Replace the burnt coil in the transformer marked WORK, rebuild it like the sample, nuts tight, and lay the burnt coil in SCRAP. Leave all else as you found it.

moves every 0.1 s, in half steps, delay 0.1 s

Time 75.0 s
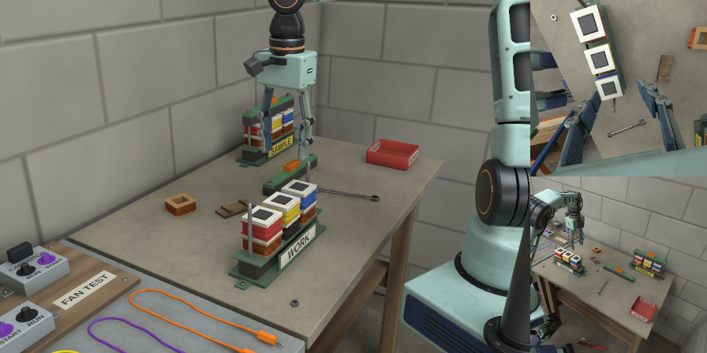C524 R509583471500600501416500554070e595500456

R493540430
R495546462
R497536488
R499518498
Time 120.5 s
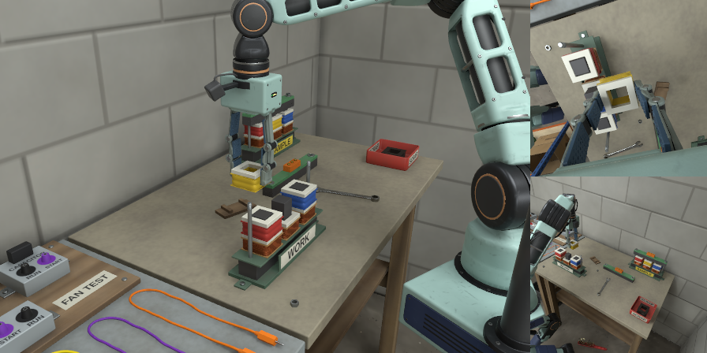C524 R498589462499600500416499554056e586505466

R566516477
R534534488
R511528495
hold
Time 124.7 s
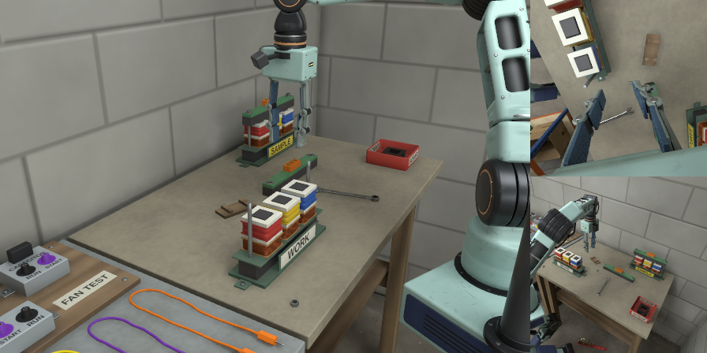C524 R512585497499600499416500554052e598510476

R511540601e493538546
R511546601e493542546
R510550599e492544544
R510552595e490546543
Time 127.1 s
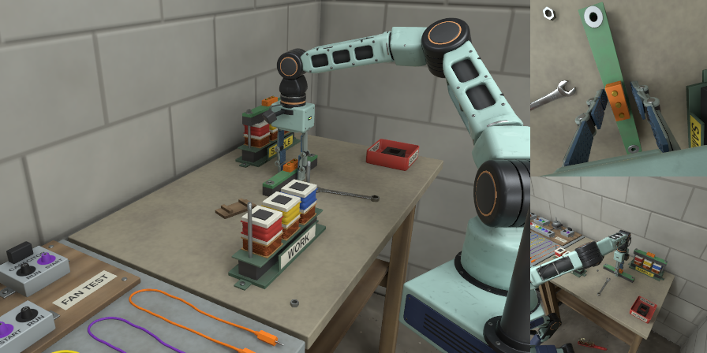C524 R518627545500600500415500553046e592540501

R500500500500500500460
R500500500500500500460
R500500500500500500464
hold
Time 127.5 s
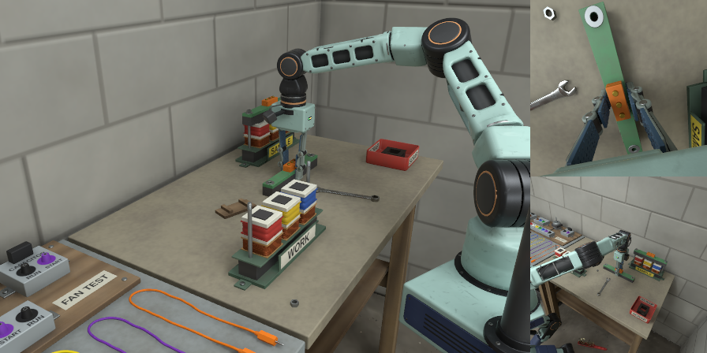C524 R518627545500600500415500553030e592540501

hold
hold
hold
R498468496
R498436487
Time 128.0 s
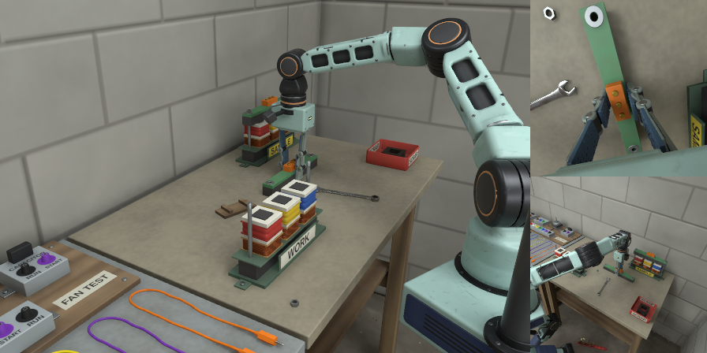C524 R518627545501600500415501553029e592539501

R494404465
R492388437
R489402414e516442459
R490420407e517448461
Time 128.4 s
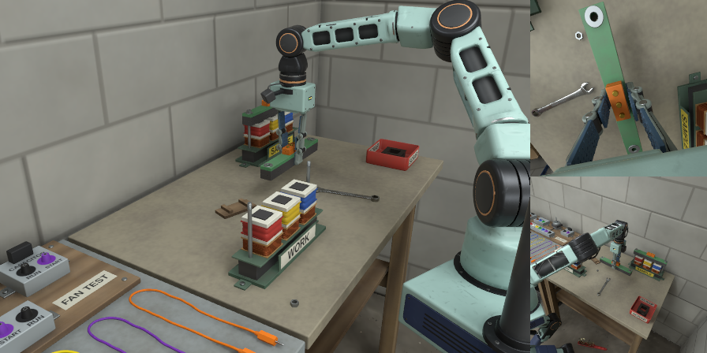C524 R516608533500600501416500554029e595528494

R491434404
R491432402
R489432399
R489432403
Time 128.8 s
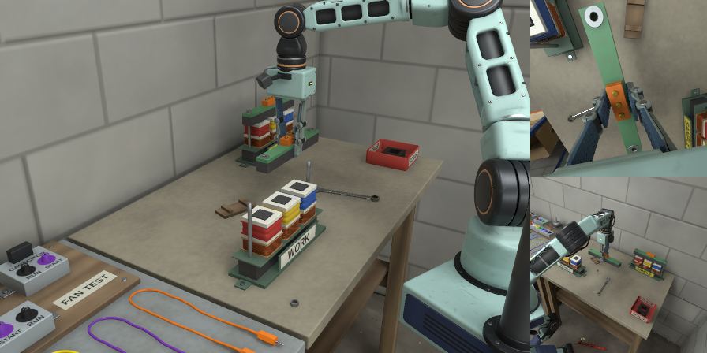C524 R514596513500600501416500554029e597517484

R489432403
R491432402
R490438401502500499500e498466454
R488446397e496470455
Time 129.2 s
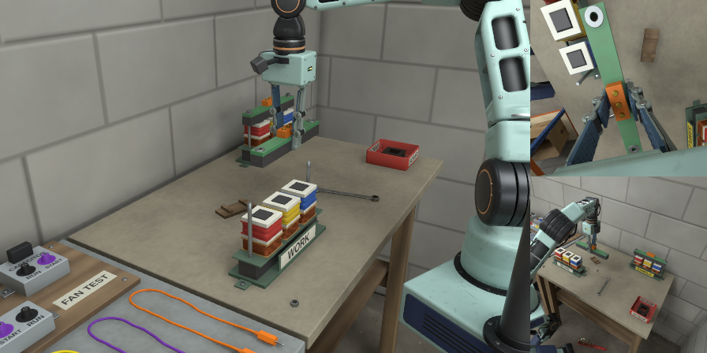C524 R512585495500600501416500554029e597510475

R488458393e495472453
R490470392e493474454
R490484392e490478456
R488496397e486482462
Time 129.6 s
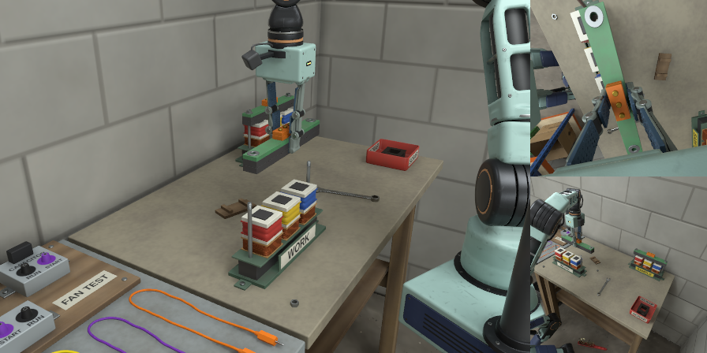C524 R509579472501600502416500554029e596504465

R491514431e487490477
R498526468e490498494
R501518493e495502504
Re497502504
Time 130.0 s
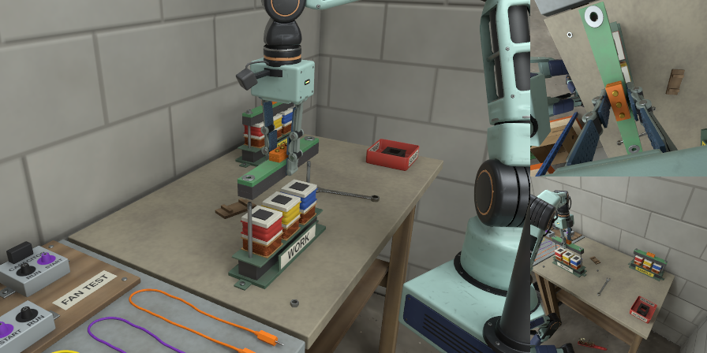C524 R507585459501600501416500554029e594501460

hold
hold
hold
R500494500
R500498500500498500500
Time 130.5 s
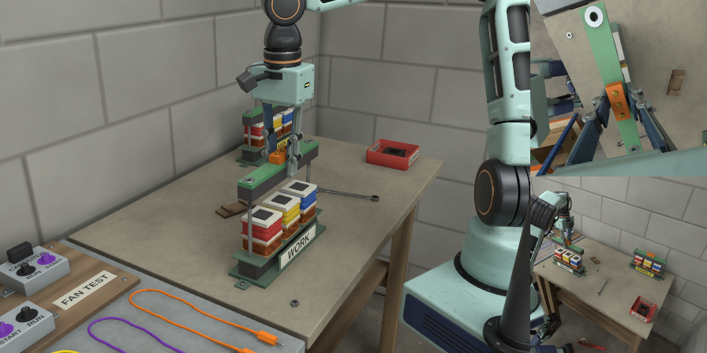C524 R507585459501600501416500554029e594501461

R502500499
R502500499
R502500499
R500498500
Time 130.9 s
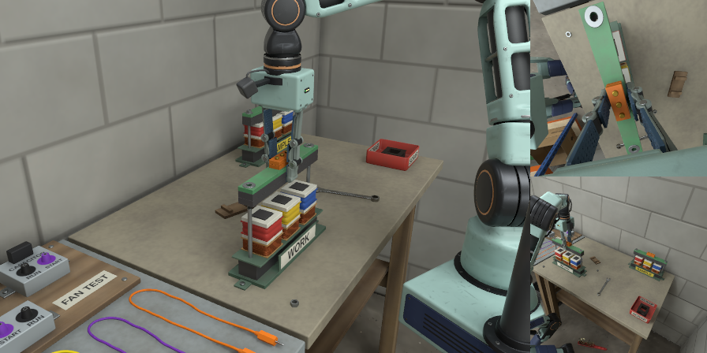C524 R507588459501600501415500553029e593502461

hold
hold
hold
R500502500
R500514500
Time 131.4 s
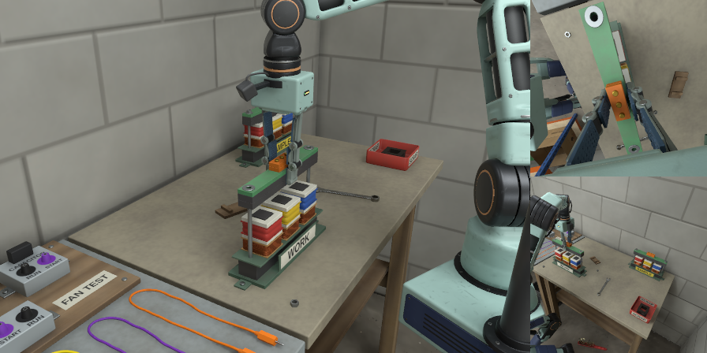C524 R507589459501600501415500553029e593502462

R500520500
R502516499
R500510500
R500506500
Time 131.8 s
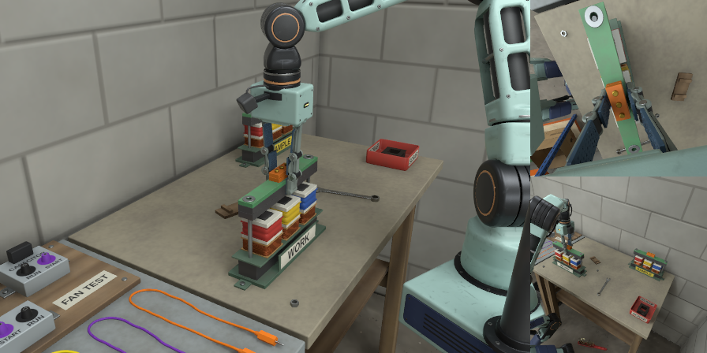C524 R507595459501600501415500553029e592503463

R500504500
R500502500
R500498500
hold
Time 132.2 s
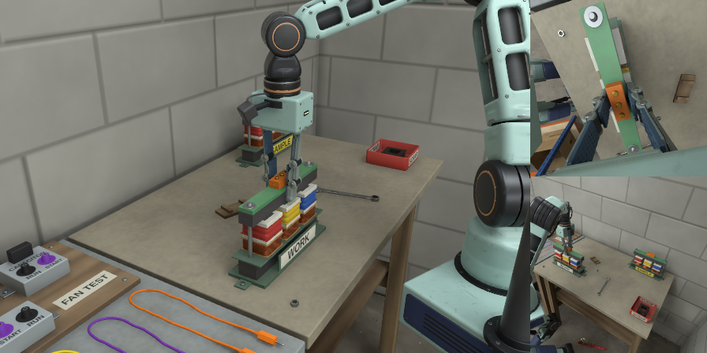C524 R507598459501600501415500553029e591503464

hold
R500490500
hold
hold
hold
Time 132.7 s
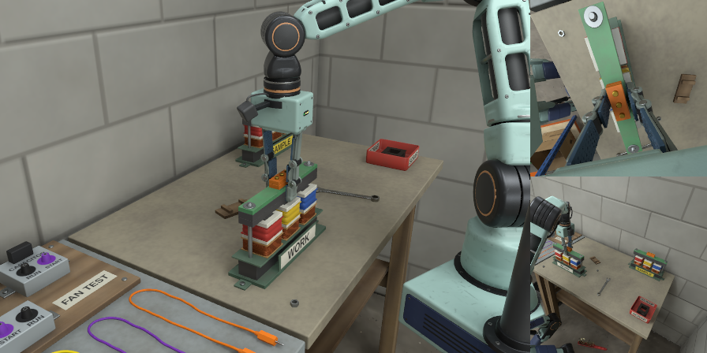C524 R507598459501600501415500553029e591503463

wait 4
R500500500500500500516
hold
hold
hold
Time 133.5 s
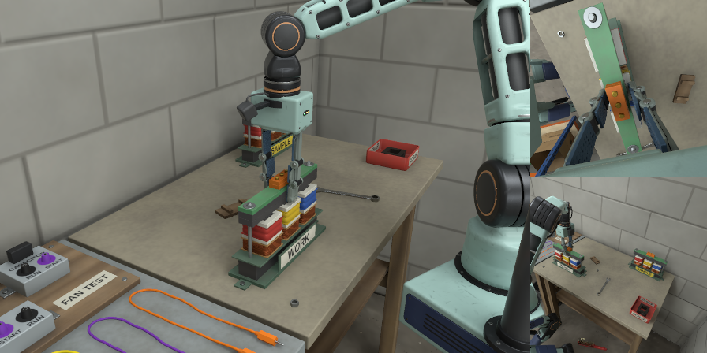C524 R507597459501600501416500553043e591503464

R504494498
R502470499
R500442496
R494422483
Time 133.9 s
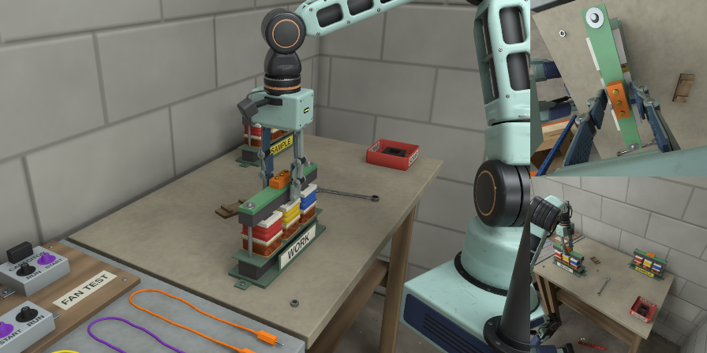C524 R507593459501600501415500553046e593502461

R484422463500500500484
R472454433
R464490408
R475516394
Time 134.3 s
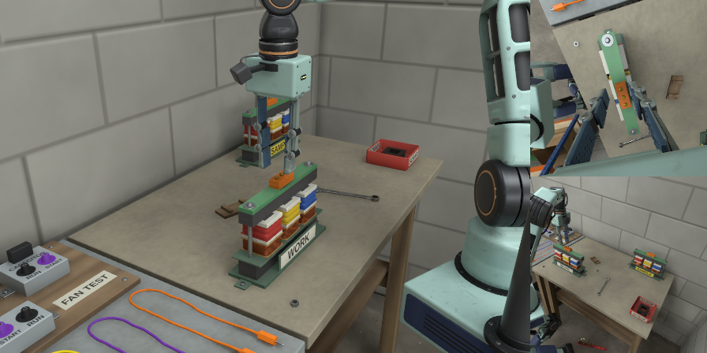C524 R503580448501600501415500553030e588500455

R497534397
R524550411e501492475
R539566421
R545576436496502502500
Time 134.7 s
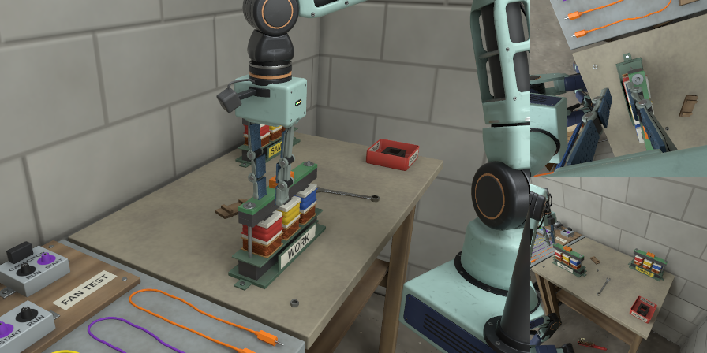C524 R504589427501600501415500553030e586498448

R539586448
R527596465498500501500
R516600477
R506582490
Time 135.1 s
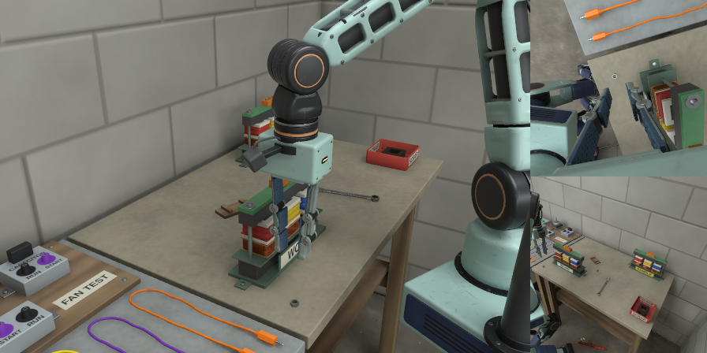C524 R511606418500600501416500554030e584497446

R503558496
R500528500
R500508500
hold
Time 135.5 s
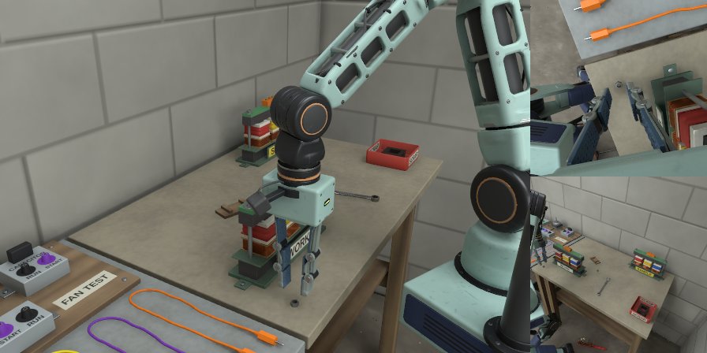C524 R512619416501600500416500554030e577500448

hold
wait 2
R498498501
hold
hold
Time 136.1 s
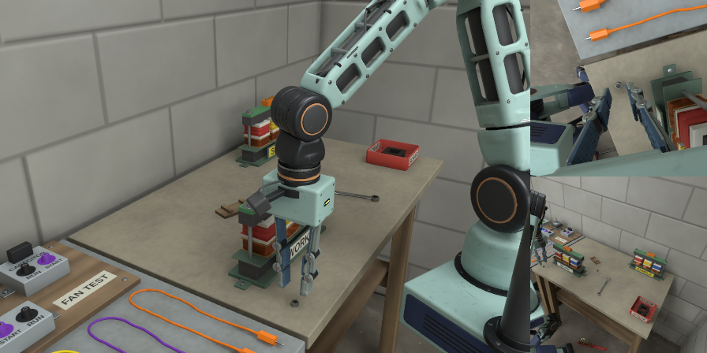C524 R512619416500600500416500554030e577500448

R498504501500500500494
R497524499
R497542499498500501500
R499542498
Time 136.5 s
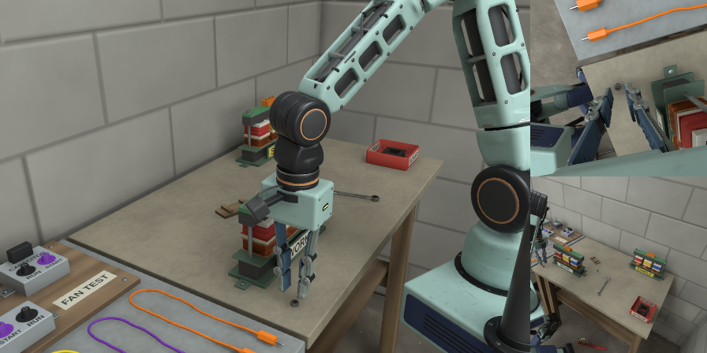C524 R512622416501600500416500554024e576500449

R499528498
hold
R500502500
hold
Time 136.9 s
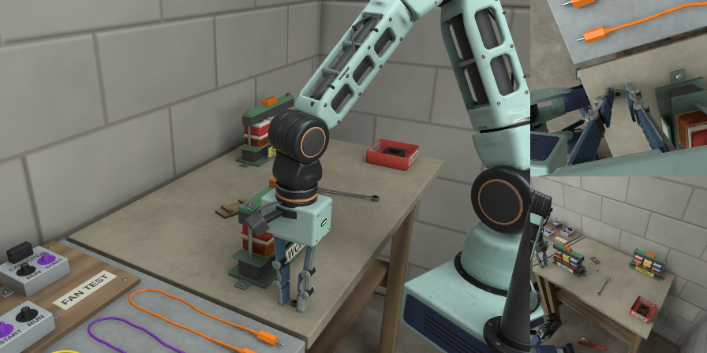C524 R511627416500600500416500554024e571502451

R500500500500500500476
hold
hold
hold
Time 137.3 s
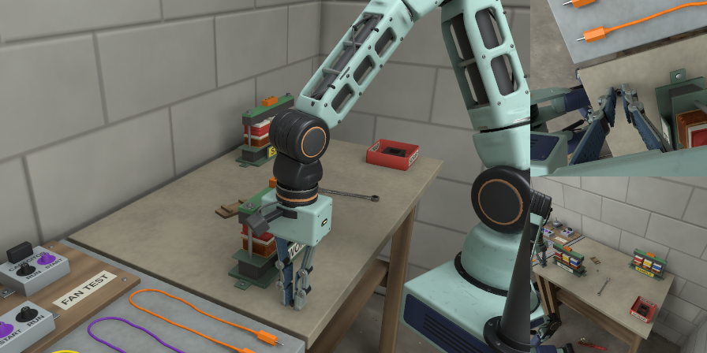C524 R511627416500600500416500554013e571502451

hold
hold
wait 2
R499470503
R497436504500498500500
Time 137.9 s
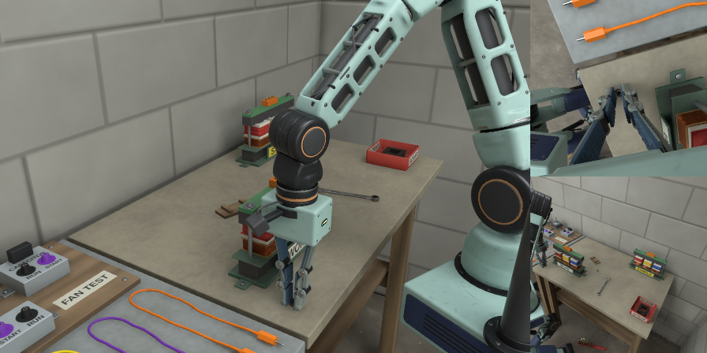C524 R511627416500600500416500554012e571502451

R495416507502490499500e550482489
R488410512502476499500e544490503
R485414519501446497500
R480422523501420497500
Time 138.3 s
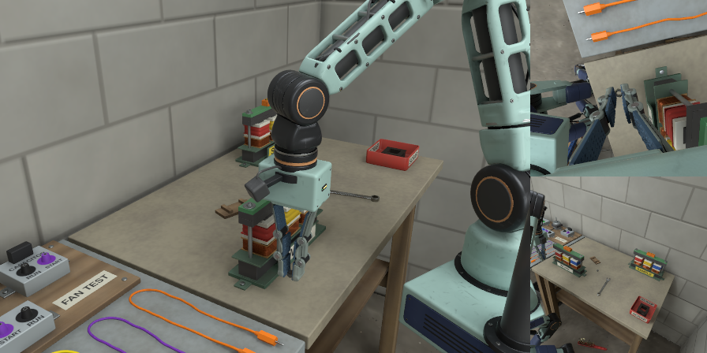C524 R509608418499600500409499542012e582499451

R473426526499408498500
R470426530499404498500
R469428533502402499500
R469432533502404499500
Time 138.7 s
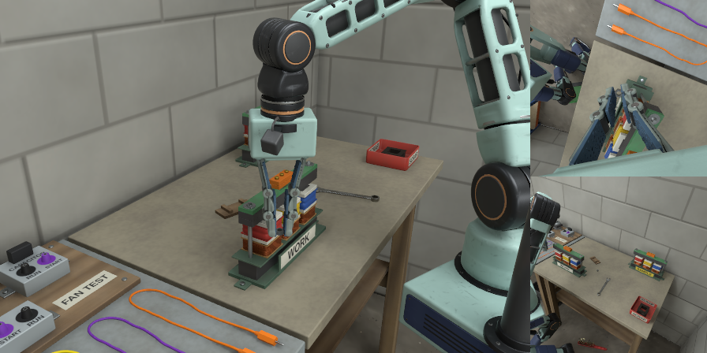C524 R504592424500600499403500476012e580506466

R465442537502404499500
R460458542502410499500
R464476535502426499500
R471490527500446500500
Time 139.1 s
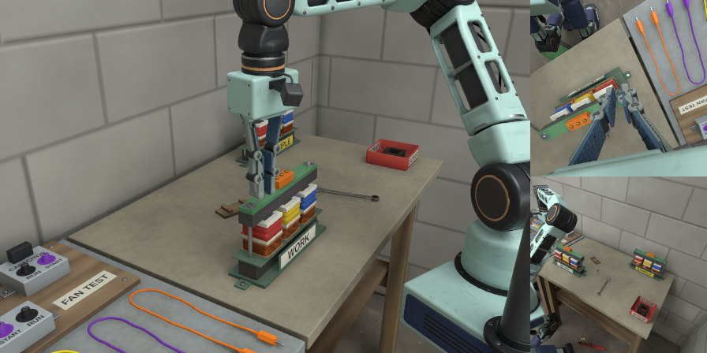C524 R496581432500600500440500420012e572516476

R484498517500472500500
hold
hold
hold
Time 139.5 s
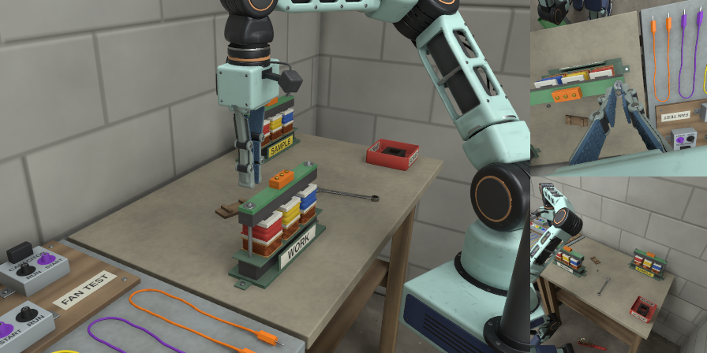C524 R493581435500600500455500411012e570518477

hold
hold
R499502498
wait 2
R502500499
